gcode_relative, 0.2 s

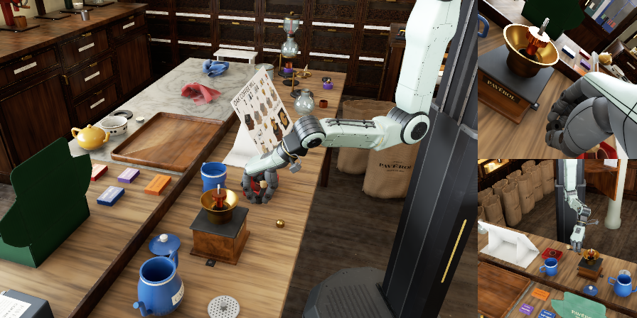R 516 51 106, 1 0 -100, 90 -44 1, 14, tips 20 39 148, 31 71 150, 8 72 150, -13 52 67. Base. Camera 697 994 817, -11 -85 -52, -99 13 0

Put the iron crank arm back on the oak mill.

G91 G1 X0.1 Y0.0 Z16.8 A0.0 B0.0 C0.0 S0.0
